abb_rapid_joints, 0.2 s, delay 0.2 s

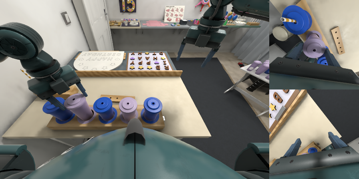R joints 119 48 -103 94 -70 97 -105, 470 -248 1084, 1 1 -100, -50 -87 -1, 94. L joints 113 68 -97 134 108 -92 112, 308 233 1013, -2 -6 -100, 72 -70 2, 74. Torso joints 370. Base. Head 0 48. Camera 108 0 1296, 67 0 -74, 0 -100 0
T_ROB_R: MoveAbsJ [119.1,48.1,-103.4,94.2,-70.4,96.5,-104.9], vmax, fine, tool0;
T_ROB_R: g_MoveTo 94.3;
T_ROB_L: MoveAbsJ [112.7,68.3,-97.2,134.3,108.3,-91.8,111.8], vmax, fine, tool0;
T_ROB_L: g_MoveTo 73.7;
Set_torso [369.5];
Set_base [0.0,0.0,0.0];
Set_head [0.1,48.1];

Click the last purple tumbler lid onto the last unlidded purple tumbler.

T_ROB_L: MoveAbsJ [113.0,68.6,-96.7,133.5,109.4,-92.4,111.0], vmax, fine, tool0;
T_ROB_L: g_MoveTo 64.0;
Set_base [0.1,0.0,0.0];
Set_head [0.2,48.0];
